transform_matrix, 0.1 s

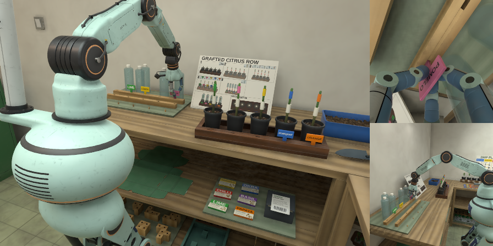R 681 1 67, 21 0 -98, 98 0 21, 1, tips 0 -12 146, 7 4 145, -5 4 146. Base. Camera -596 -547 474, 86 33 -39, 36 -93 2
matrix: -0.002 0.978 0.210 0.681 1.000 0.002 -0.001 0.001 -0.001 0.210 -0.978 0.067; gripper: 0.001; thumb: 0.000 -0.012 0.146; index: 0.007 0.004 0.145; middle: -0.005 0.004 0.146
base: 0.000 0.000 0.000

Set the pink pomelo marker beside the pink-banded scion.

matrix: -0.002 0.978 0.211 0.681 1.000 0.002 -0.001 0.001 -0.001 0.211 -0.978 0.067; gripper: 0.012; thumb: 0.000 0.007 0.136; index: -0.015 -0.008 0.129; middle: 0.016 -0.010 0.129
